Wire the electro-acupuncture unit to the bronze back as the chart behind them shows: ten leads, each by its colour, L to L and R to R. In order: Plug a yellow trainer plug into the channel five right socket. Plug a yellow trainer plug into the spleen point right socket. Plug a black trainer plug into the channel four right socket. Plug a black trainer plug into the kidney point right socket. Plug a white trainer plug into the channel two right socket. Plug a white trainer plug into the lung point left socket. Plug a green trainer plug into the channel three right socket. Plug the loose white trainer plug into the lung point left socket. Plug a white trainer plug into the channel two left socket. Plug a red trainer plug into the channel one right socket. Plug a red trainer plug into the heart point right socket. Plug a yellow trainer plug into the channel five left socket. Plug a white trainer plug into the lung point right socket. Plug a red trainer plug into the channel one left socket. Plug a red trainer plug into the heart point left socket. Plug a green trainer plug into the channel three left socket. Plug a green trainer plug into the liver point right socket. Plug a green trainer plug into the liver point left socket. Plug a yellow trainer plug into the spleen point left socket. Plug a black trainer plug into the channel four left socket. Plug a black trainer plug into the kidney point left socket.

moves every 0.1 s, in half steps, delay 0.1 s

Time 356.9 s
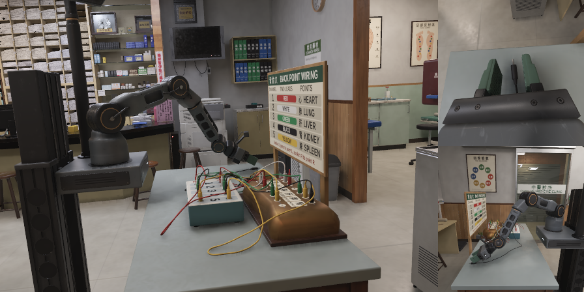C510 R540587650585550519522500402036e455497608

R500522500
R500520500
R500518500
R500510500
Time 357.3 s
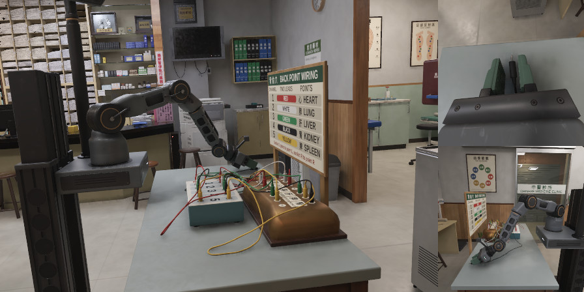C510 R540592650585550519522500402025e456501609

hold
hold
R499506498500500500476
hold
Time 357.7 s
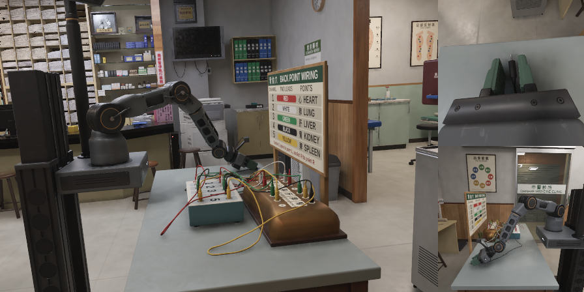C510 R540593650585549519522500402025e457502609

hold
R500506500500500503500
hold
hold
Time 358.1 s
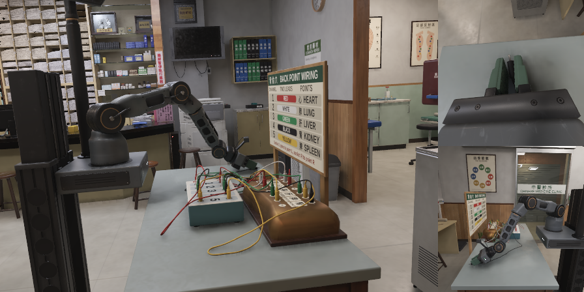C510 R540593651585549520522501403012e456502609

hold
hold
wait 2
R500488497
R501464494498502501500
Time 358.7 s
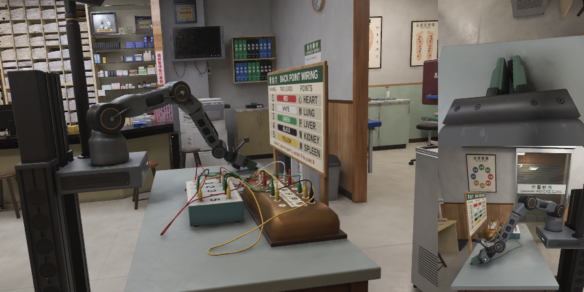C510 R540593650585550520522501402011e457502609

R503432488504510499500
R502410473510522500500
R501402446515534503500
R501404418518544506500
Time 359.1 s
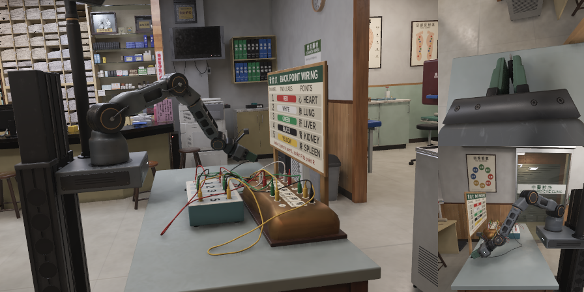C510 R540580647586549514514504401011e454491607

R501418395519550508500
R499430383517552509500
R499442376519554511500
R498450372520556509500
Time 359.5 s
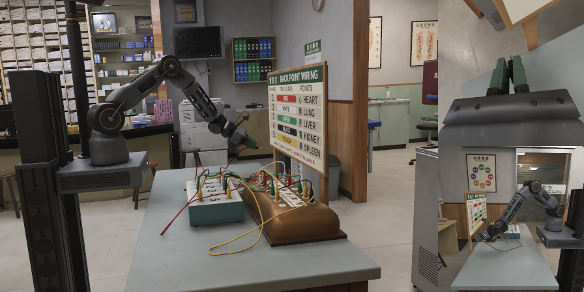C510 R540562626584554492480518404011e449475598

R498458369522558508500
R497464367523558510500
R496470366525558509500
R494474364526558507500
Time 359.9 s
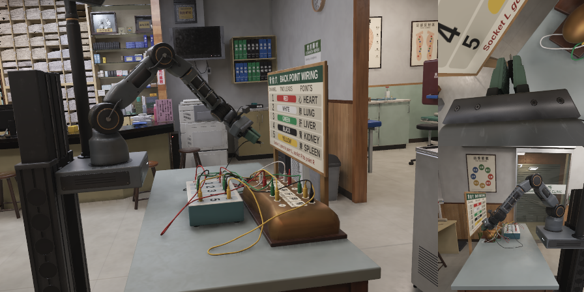C510 R539553598572563469442530424011e446466586

R496478366528560506500
R496482366528560506500
R494486367528558503500
R495488368531558501500
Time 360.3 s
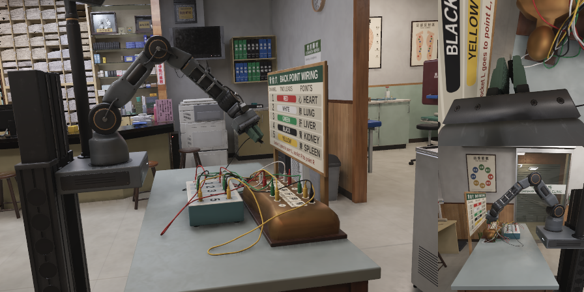C510 R538548569552574457415538464011e446461575

R495490371533558500500
R496494373533558497500
R496498373533556494500
R496502373535554493500
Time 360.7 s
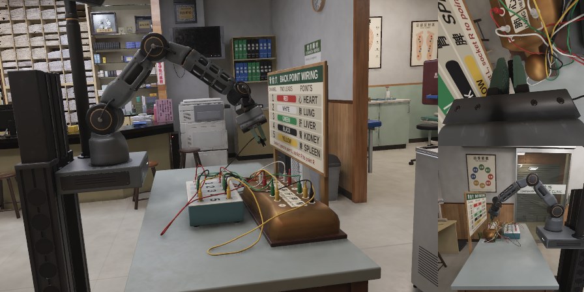C510 R537546541533585458410542513011e447461562

R497506374535554490500
R500510375537552486500
R500514375539550485500
R500516375539550482500
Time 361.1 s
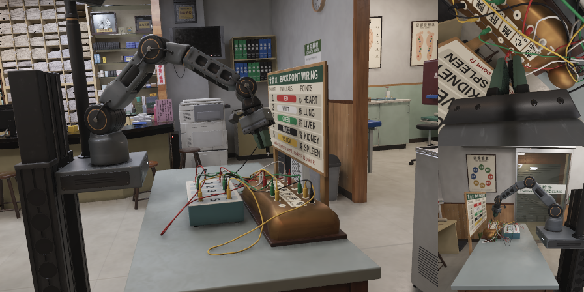C510 R536548513526592471428538558011e450466548

R501524376539548479500
R502532381540546476500
R504544389539544475500
R504552402537540473500
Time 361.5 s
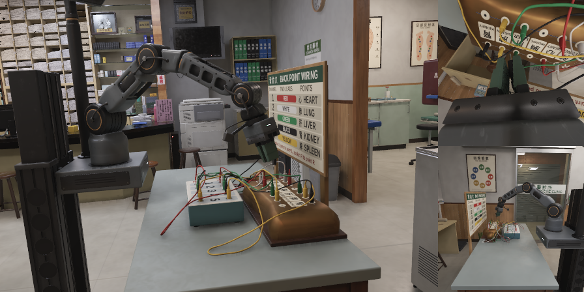C510 R537553486533594490459524588011e452476530

R502554429533530477500
R502552458526520484500
R504542482518512491500
R502528496511508494500
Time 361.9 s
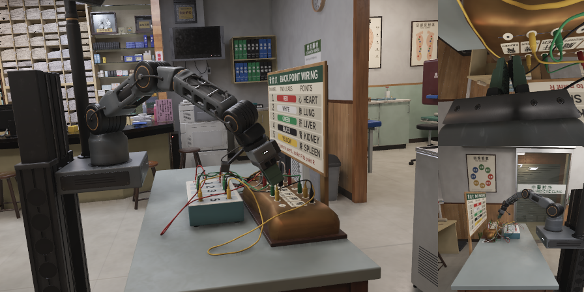C510 R537564470547588504484504599011e452490517

R500512500
hold
hold
hold
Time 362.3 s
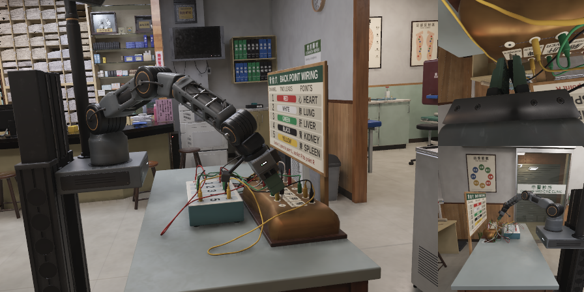C510 R538567469549587506487500599011e452492516

hold
R500510500
R498520501
R498522501
R500516500
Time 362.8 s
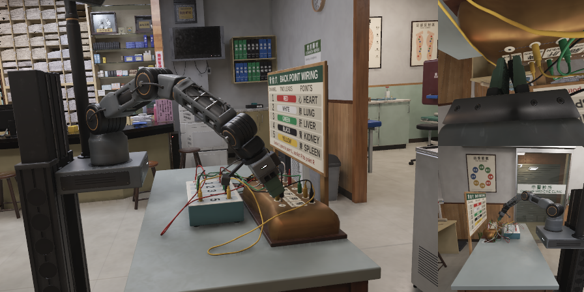C510 R537570469549587506487500599011e453493516

R500514500
R500514500
R500510500
hold
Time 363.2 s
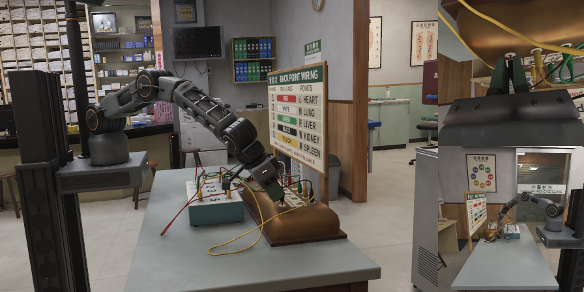C510 R538573469550587506487500599011e453495515

hold
R498518501
R498530501
R498536501
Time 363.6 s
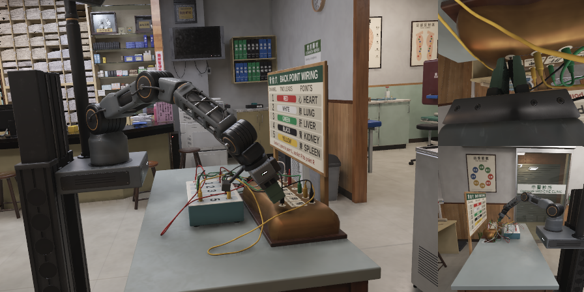C510 R538574469550586506487501599011e453496515

R498540501
R498532501
R497528502
R497512502
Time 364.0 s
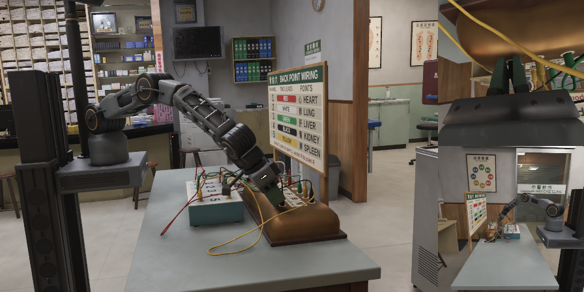C510 R538576469552586506487501599011e454497514

R497498502
R498494501
hold
hold
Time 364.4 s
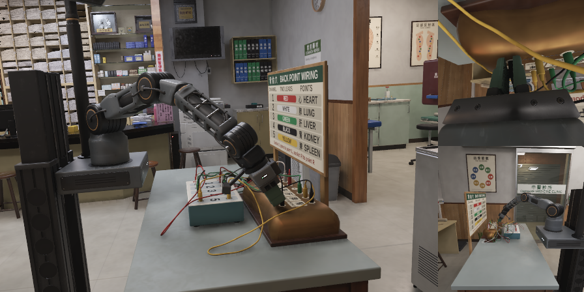C510 R538576469549587506487500599011e454497515

R498496501
R498498501500500500511
hold
R498500501
R498500501
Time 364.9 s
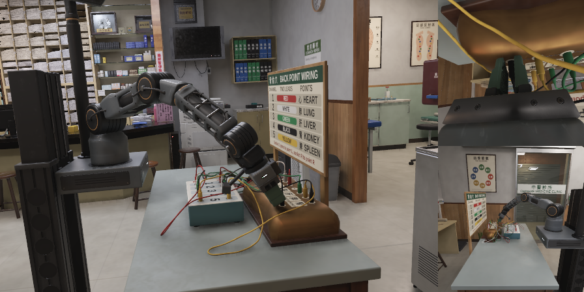C510 R538575469549587506487500599019e454497515

R497498500
R492482499
R483462498
R473442496
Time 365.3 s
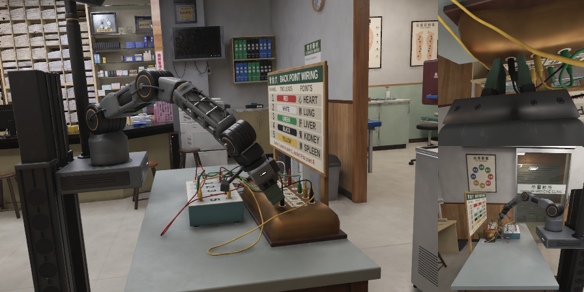C510 R536573469549587506487500599022e453495515

R466430496500498500528
R466414499
R465402505501500502500
R461394515
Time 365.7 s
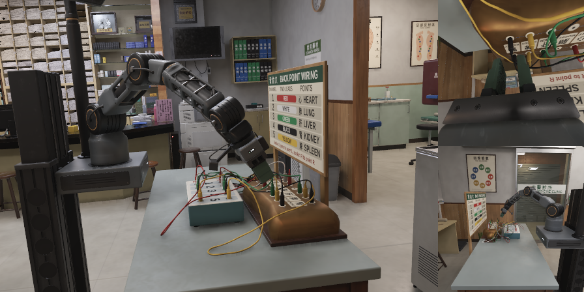C510 R529556469549587506487501599027e447482517

R456388528
R445392541
R437404550
R435426554
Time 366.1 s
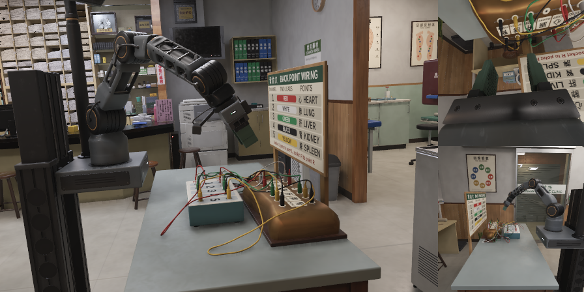C510 R518533476549587506487500599050e437465525

R440448550
R453472537
R469488522
R486498511
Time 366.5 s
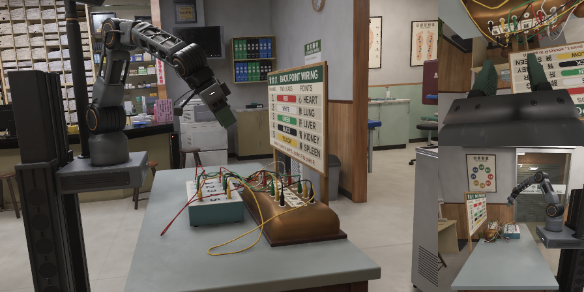C510 R507523485549587506487500599050e425453536

hold
hold
hold
hold
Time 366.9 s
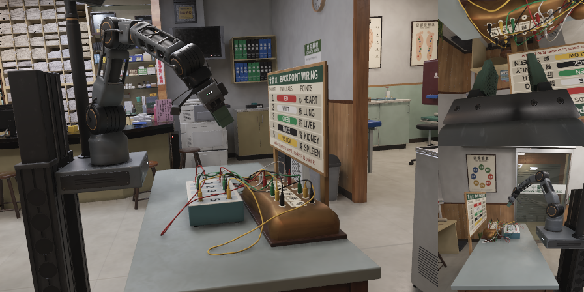C510 R506523486549587506487500599050e423452537

hold
hold
hold
hold
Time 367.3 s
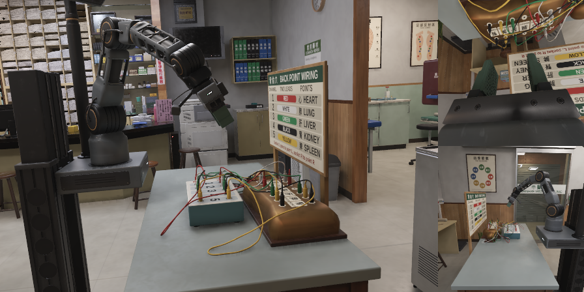C510 R506523486549587507487500599050e423452537

hold
